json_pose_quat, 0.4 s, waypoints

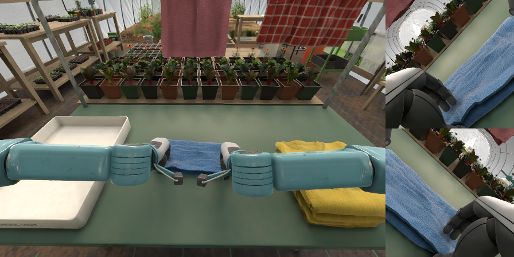R 513 -98 33, 17 -1 -99, 98 -9 17, 36, tips 15 22 125, 21 72 126, 4 73 125. L 531 91 35, 18 1 -98, -98 9 -17, 36, tips 15 -21 124, 21 -72 125, 4 -72 125. Base. Head 0 40. Camera 206 0 451, 77 0 -64, 0 -100 0
{"right": {"position": [0.513, -0.098, 0.033], "rotation": [0.059, 0.736, 0.672, 0.060], "gripper": 0.036, "thumb": [0.015, 0.022, 0.125], "index": [0.021, 0.072, 0.126], "middle": [0.004, 0.073, 0.125]}, "left": {"position": [0.531, 0.091, 0.035], "rotation": [0.069, -0.673, 0.734, -0.055], "gripper": 0.036, "thumb": [0.015, -0.021, 0.124], "index": [0.021, -0.072, 0.125], "middle": [0.004, -0.072, 0.125]}, "base": [0.000, 0.000, 0.000], "head": [0.000, 0.699]}

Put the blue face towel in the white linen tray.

{"right": {"position": [0.514, -0.098, 0.024], "rotation": [0.059, 0.736, 0.672, 0.061], "thumb": [0.015, 0.021, 0.125]}, "left": {"position": [0.532, 0.090, 0.023], "rotation": [0.069, -0.674, 0.733, -0.056]}}
